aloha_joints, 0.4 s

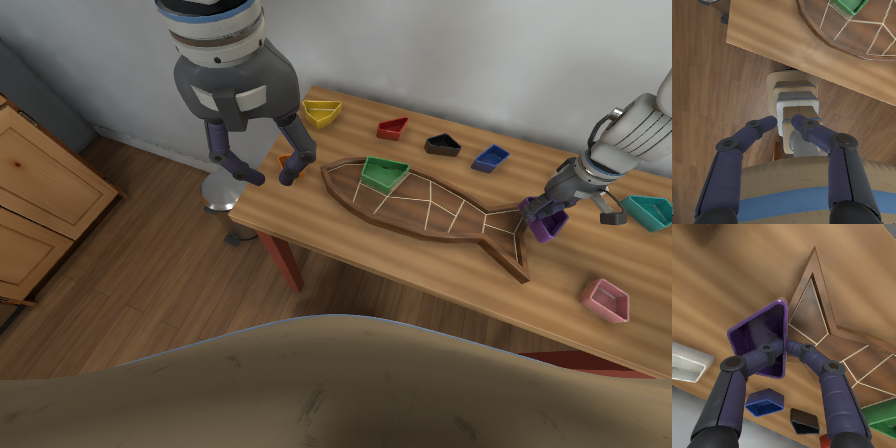R joints 98 59 -113 106 -74 -3 34, 348 -414 960, 0 -5 -100, -20 98 -5, 0, tips 0 -6 145, 0 7 145. L joints 126 7 -86 111 -83 36 -72, 274 73 1195, 0 0 -100, 0 -100 0, 16, tips 0 17 146, 0 -16 147. Torso joints 603. Base. Head 0 63. Camera 80 -3 1452, 45 0 -89, 0 -100 0
[2.205, 0.119, -1.496, 1.945, -1.457, 0.632, -1.254, 0.13, 0.000, 0.017, 0.146, 0.000, -0.016, 0.147, 1.704, 1.028, -1.977, 1.843, -1.298, -0.055, 0.599, 0.00, 0.000, -0.006, 0.145, 0.000, 0.007, 0.145, 0.603, 0.000, 0.000, 0.000, -0.001, 1.098]

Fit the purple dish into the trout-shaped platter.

[2.203, 0.117, -1.496, 1.947, -1.455, 0.629, -1.250, 0.13, 0.000, 0.017, 0.146, 0.000, -0.016, 0.147, 1.718, 0.687, -2.019, 1.747, -1.242, 0.037, 1.466, 0.00, 0.000, 0.022, 0.127, 0.000, -0.030, 0.117, 0.603, 0.000, 0.000, 0.000, -0.001, 1.097]
